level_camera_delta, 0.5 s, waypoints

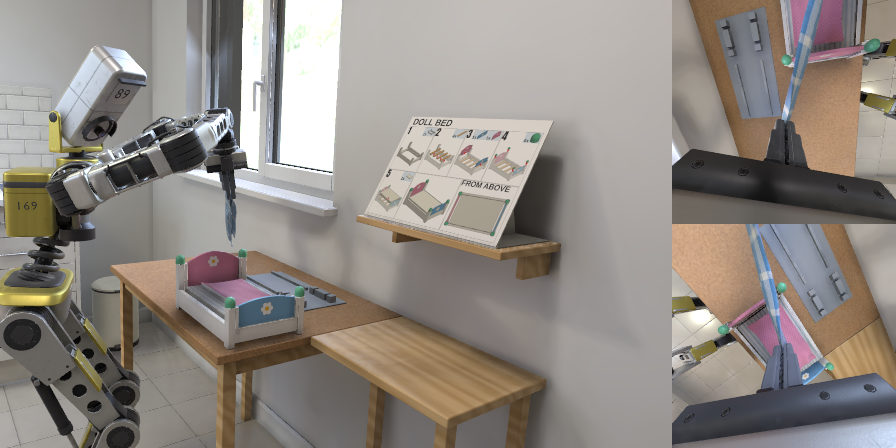R -284 206 1527, 14 98 15, 95 -17 25, 2. L -335 206 1715, 16 99 5, -95 17 -26, 2. Base. Camera 547, 1 18 98, 100 -6 0

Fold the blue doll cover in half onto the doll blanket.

R511500493500497500498 L506500490500497500498 B500500500
